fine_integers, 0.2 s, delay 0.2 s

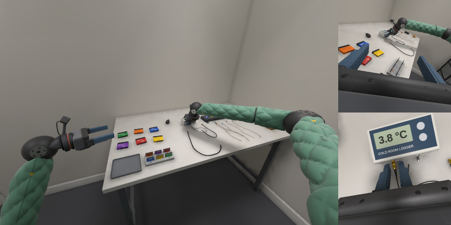R 940 -382 35, 49 1 -87, 8 -100 3, 19. L 644 149 228, 44 -90 -8, -88 -44 14, 110. Camera 151 -23 523, 89 -21 -41, -23 -97 0
94030,-38182,3538,30245,1278,7945,1928,64359,14873,22799,16464,-8753,13862,11000

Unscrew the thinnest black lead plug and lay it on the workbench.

94123,-38405,3461,37221,-2143,9342,1927,64421,14922,22752,16445,-8751,13865,11000
